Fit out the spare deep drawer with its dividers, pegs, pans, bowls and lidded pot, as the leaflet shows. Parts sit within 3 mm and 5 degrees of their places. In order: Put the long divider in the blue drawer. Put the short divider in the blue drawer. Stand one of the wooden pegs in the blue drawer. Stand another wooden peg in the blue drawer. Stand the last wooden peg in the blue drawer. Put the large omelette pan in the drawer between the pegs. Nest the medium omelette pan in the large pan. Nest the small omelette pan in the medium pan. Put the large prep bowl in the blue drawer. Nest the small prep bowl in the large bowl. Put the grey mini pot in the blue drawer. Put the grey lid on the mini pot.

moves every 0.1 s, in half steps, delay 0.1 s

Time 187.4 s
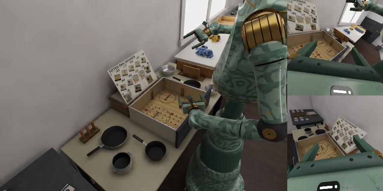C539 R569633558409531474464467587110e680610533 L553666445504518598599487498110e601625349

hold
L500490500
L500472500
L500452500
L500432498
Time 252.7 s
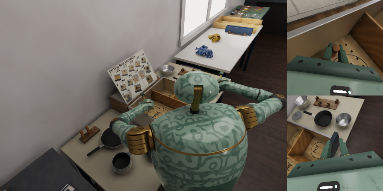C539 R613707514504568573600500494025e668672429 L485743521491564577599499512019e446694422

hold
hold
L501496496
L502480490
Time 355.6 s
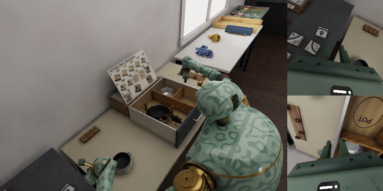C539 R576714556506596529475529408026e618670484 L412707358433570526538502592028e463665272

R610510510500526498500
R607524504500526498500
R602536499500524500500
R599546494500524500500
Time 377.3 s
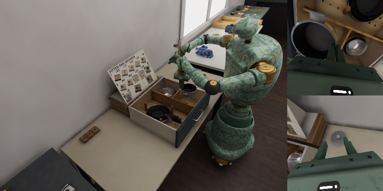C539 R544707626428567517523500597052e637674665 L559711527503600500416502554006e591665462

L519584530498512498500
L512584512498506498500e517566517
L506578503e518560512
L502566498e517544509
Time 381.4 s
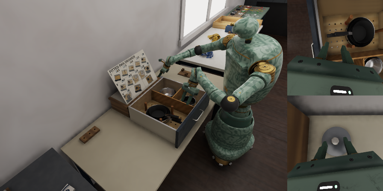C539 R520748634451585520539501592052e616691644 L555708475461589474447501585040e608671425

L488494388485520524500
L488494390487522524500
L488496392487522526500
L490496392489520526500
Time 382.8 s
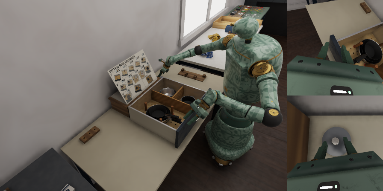C539 R520748634451585520539501592052e616691643 L549706435429567477471501596040e643669400

R487544504
R489538504
R495522503
hold
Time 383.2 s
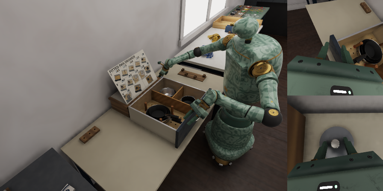C539 R517756634451585520539501592052e613694639 L549706435429567477471501596040e643669400

hold
hold
hold
R502504500500500500460
R502504500500500500460
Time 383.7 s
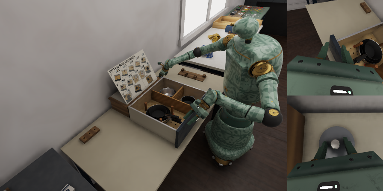C539 R517756634451585520539500592052e613694639 L550706435429567477471501596040e643669400

R502506500498500500460
R502506500498500500490
R502504500498500500490
R502496500498500500490
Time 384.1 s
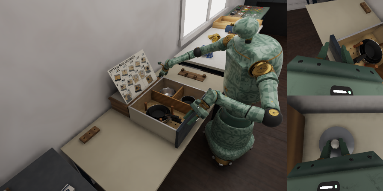C539 R517756635451585520539501592027e614694639 L550706435429567477471501596040e643669400

R500486500
R500476500
R500472500
R502480498
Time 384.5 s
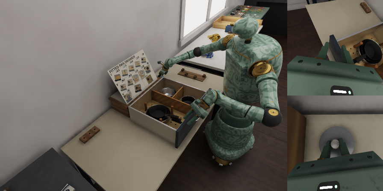C539 R517754635451585520539501592027e614693640 L549706435429567477471501596040e643669400

hold
hold
hold
R503472493502498500500
R509448483502496500500
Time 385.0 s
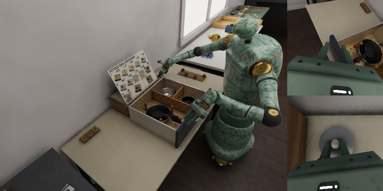C539 R518752634451585520539501592027e614692641 L549706435429567477471501596040e643669400

R514422470500492500500
R520408459500486500500
R523400451500484500500
R524400448500482500500
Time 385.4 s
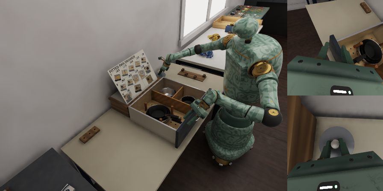C539 R520738629450585517533500594027e616688645 L549706435429567477471501596040e643669400

R527404444500480500500
R530410436500478502500
R534418427500476500500
R537426420500474500500
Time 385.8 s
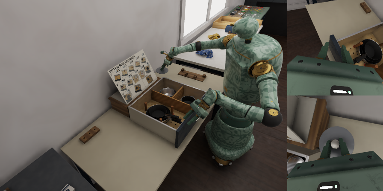C539 R527716615447584509517500599027e615681649 L549706435429567477471501596040e643669400

R543442410500470500500
R547456403498466500500
R550472397498466500500
R552486396500466500500
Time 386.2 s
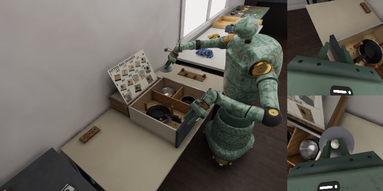C539 R534706598447585499498500600027e613679648 L549706435429567477471501596040e643669400

R552492394500466500500
R552496394500466500500
R552498394500468500500
R552498396500470500500
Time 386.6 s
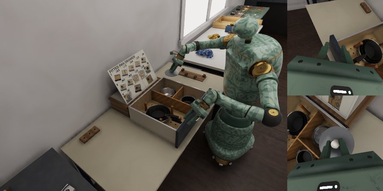C539 R546705573449585485471500596027e607681641 L549706435429567477471501596040e643669400

R552496398498472500500
R551496400498474500500
R553498400500476500500
R554498398500476502500
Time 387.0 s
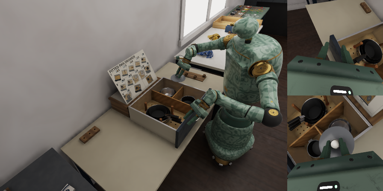C539 R557705551453585475452500588027e600682629 L549706435429567477471501596040e643669400

R553506400500474502500e476520430
R551520404500472500500
R544544415500470500500
R538564430498468500500
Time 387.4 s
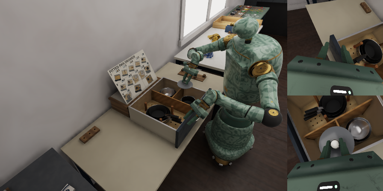C539 R567708530458585466436499577027e597688615 L549706435429567477471501596040e643669400

R527586456498470500500
R516594481500474500500
R507580495500484500500
R502556500500492502500
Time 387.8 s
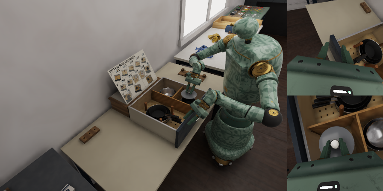C539 R572727521467585459422499562027e603699613 L549706435429567477471501596040e643669400

R501528504
R501508504
hold
hold
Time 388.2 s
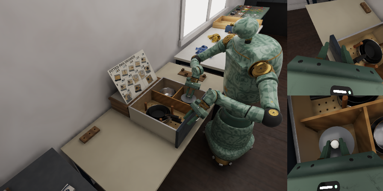C539 R572732521467584458420499561027e604701614 L549706435429567477471501596040e643669400

hold
R502506502498500498500e508510501
R502518502
R502522502
R502518502
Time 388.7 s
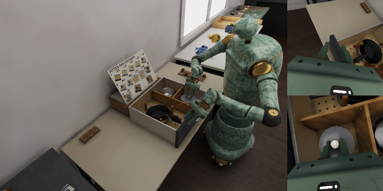C539 R572735521468584457420500560027e606703614 L549706435429567477471501596040e643669400

R502514500
R502510500
hold
hold
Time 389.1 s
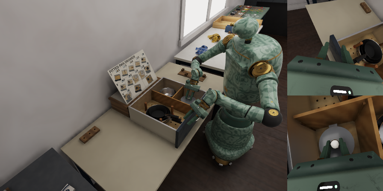C539 R572738521468584457420500560027e607704614 L549706435429567477471501596040e643669400

R500500500500500500513
hold
hold
hold
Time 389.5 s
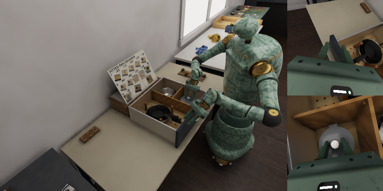C539 R572738521468584457420500560040e607704614 L549706435429567477471501596040e643669400

R502498502
R505480505
R508458510
R510434520
R514422531
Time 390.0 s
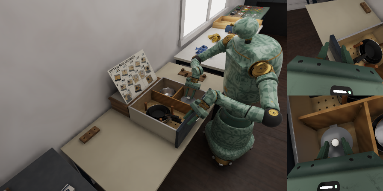C539 R573730524467584457420500561040e605700617 L549706435429567477471501596040e643669400

R523422551
R528426568500498500520
R530428577
R531432575500500498500e510452567
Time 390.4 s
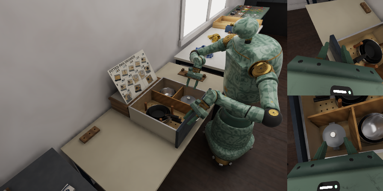C539 R579714537467584457420500560060e604690629 L549706435429567478471501596040e643669400

R525446560
R517464540
R510482520
hold
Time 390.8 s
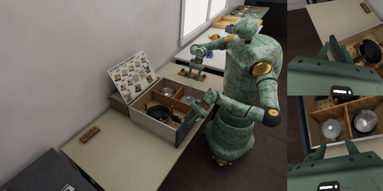C539 R583706546468584457420500560060e606684638 L549706435429567477471501596040e643669400

R500498502
hold
hold
hold
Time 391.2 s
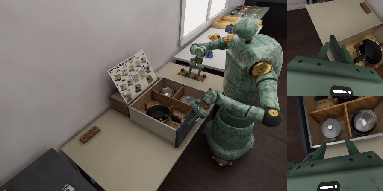C539 R583705546468584457420500560060e606684638 L549706435429567477471501596040e643669400

hold
hold
hold
hold
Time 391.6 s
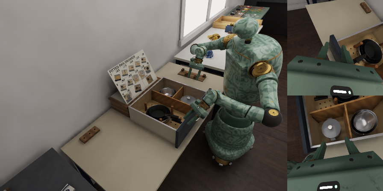C539 R583706546468584457420500560060e606684638 L549706435429567477471501596040e643669400

hold
hold
hold
hold
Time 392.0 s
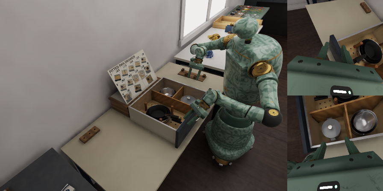C539 R583706546468584457420500560060e606684638 L549706435429567477471501596040e643669400

done
